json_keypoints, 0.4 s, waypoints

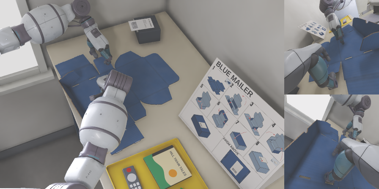R 716 77 22, 0 0 -100, 27 96 0, 52, tips 22 8 153, 21 106 154, 8 54 92. L 817 275 39, 2 -11 -99, -15 98 -11, 30, tips 24 -23 134, 25 -93 135, 8 -54 93. Base. Camera 300 -715 1141, 38 50 -77, 80 -61 0
{"right": {"points": [715.7, 77.0, 142.3, 706.5, 42.7, 22.1, 725.9, 112.0, 22.4], "thumb": [21.8, 7.6, 153.0], "index": [21.2, 105.7, 154.2], "middle": [8.2, 54.4, 91.6]}, "left": {"points": [814.3, 288.3, 158.4, 813.4, 299.6, 36.3, 821.0, 250.4, 42.0], "thumb": [23.7, -23.0, 133.6], "index": [24.5, -92.8, 135.0], "middle": [8.4, -54.4, 92.9]}, "base": [0.0, 0.0, 0.000]}

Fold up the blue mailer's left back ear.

{"right": {"points": [716.1, 74.8, 125.3, 706.0, 39.3, 5.4, 725.6, 109.3, 5.1], "thumb": [21.4, 7.8, 153.2], "index": [21.4, 107.5, 154.4], "middle": [8.2, 54.8, 90.9]}, "left": {"points": [811.3, 254.7, 184.9, 811.9, 255.8, 62.5, 814.1, 209.0, 71.5], "thumb": [24.8, -26.0, 131.7], "index": [24.4, -92.9, 135.0], "middle": [8.4, -54.4, 93.1]}, "base": [0.0, -0.1, 0.000]}
